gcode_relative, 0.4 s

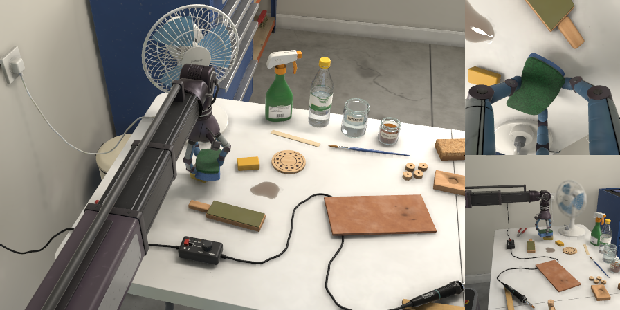R 812 15 811, 0 0 -100, -18 98 0, 62, tips 0 -42 146, 33 20 146, -32 19 147. Camera -192 -345 1728, 73 21 -65, 25 -97 -2

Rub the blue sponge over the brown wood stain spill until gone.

G91 G1 X-2.3 Y-84.1 Z0.1 A0.0 B0.0 C0.0 S47.7
